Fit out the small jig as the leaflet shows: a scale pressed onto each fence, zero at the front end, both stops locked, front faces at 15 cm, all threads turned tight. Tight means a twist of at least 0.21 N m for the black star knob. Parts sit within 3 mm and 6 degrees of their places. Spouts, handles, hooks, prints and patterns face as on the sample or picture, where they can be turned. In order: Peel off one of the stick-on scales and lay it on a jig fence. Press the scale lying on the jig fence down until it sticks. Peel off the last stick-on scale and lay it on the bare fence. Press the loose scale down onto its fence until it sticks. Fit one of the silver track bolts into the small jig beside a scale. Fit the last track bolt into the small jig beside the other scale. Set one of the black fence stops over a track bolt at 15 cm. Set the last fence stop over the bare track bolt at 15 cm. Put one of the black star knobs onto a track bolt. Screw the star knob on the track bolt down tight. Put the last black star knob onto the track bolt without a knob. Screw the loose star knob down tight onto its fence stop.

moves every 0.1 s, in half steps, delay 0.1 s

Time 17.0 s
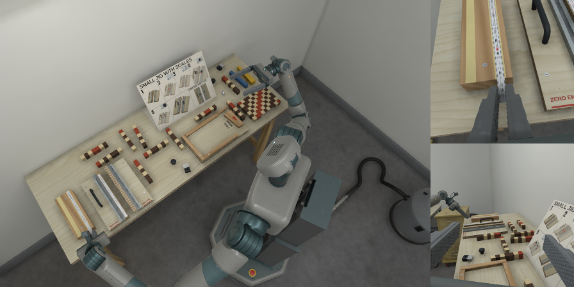C562 R530794488411507454456519588128e626852475 L361859317459577550577500563011e457837243

L518440509e486484503
L535434523e490488504
L564438545e496496504
L590446564498500500500e500504504
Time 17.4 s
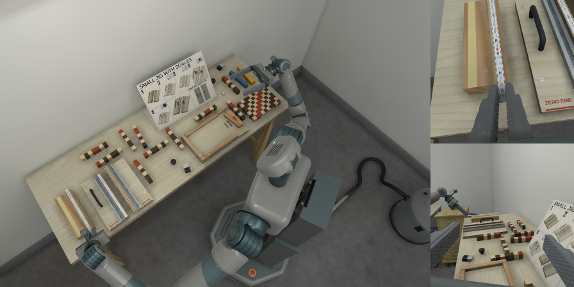C562 R530794488411507454456519588128e626852475 L364851318459577550577500563011e456835243

L609460576
L621474583
L625490585
L625502585
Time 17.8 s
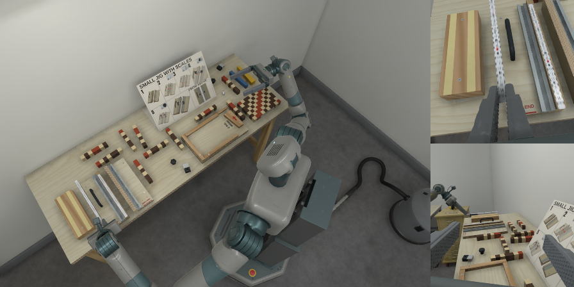C562 R530794488411507454456519588128e626852475 L379845330459577548577501564011e456837244

L623518585500502498500
L617530581e513548539
L599544568
L576548549500500498500
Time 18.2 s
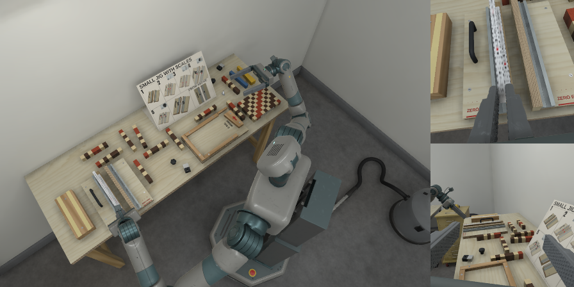C562 R530794488411507454456519588128e626852475 L397848342459577548577501564011e458844248

L547538530
hold
hold
hold
